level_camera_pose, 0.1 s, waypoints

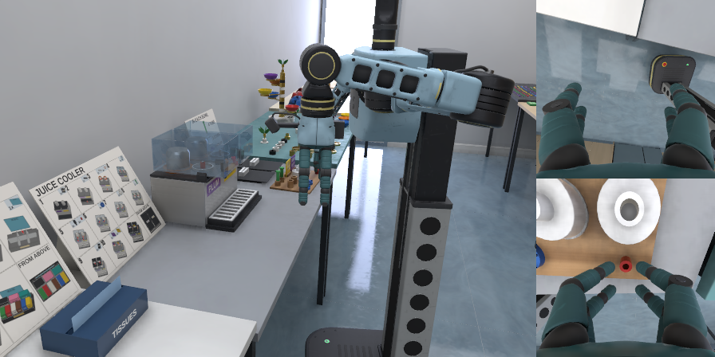R 245 641 1989, 0 100 0, 28 0 96, 26, tips 19 -21 131, 19 21 131, -19 22 131, -19 -22 131. L 89 299 823, 0 100 0, 8 0 100, 112, tips 19 66 131, 19 -66 131, -19 -66 131, -19 66 131. Base. Camera 677, 1 33 94, 100 -2 0
R561660747500600500528500596026t500500500i500500500m500500500r500500500 L522575456500600500508500600112t500500500i500500500m500500500r500500500 B500500500

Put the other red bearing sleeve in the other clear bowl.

R561661747500600500528500596026t500501501i500499500m500498500
